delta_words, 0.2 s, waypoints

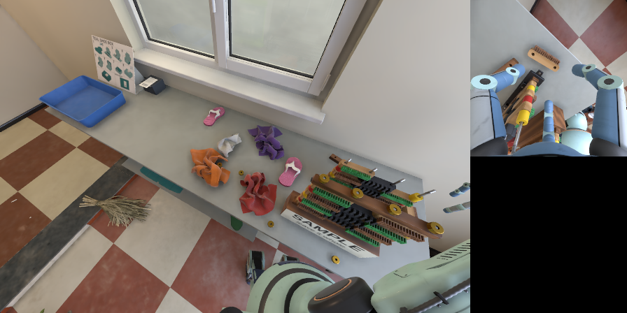R 805 585 164, -1 100 -1, -32 -1 -95, 85, tips 0 -51 147, 44 25 147, -44 25 146. Base. Camera 774, 0 84 55, 100 0 0

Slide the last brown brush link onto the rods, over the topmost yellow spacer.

R right 13 down 38 near 6 cw 15 open 1t500500500i500500500m500500500 B500500500
